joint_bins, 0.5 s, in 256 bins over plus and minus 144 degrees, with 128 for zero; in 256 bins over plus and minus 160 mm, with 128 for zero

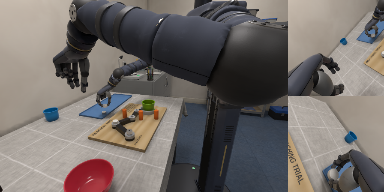R joints 50 45 -74 99 31 -56 55, 565 -185 838, 1 0 -100, 99 16 1, 25, tips 14 25 124, 24 64 126, 6 65 126, -10 43 56, -22 42 51. L joints 52 66 -42 115 80 -63 2, 520 241 1075, 10 -9 -99, -76 64 -14, 35, tips 15 -21 125, 24 -72 126, 6 -72 126, -10 -40 66, -21 -39 60. Torso joints 742. Base. Camera 320 685 1185, -2 -95 -32, -100 2 -2

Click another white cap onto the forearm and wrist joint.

127 135 123 145 131 132 116 27 128 128 128 128 128 128 128 128 128 128 128 128 128 128 128 128 128 128 128 128 128 128 94 128 128 128 128 128 128 128 128 128 128 128 128 128 128 128 128 128 128 128
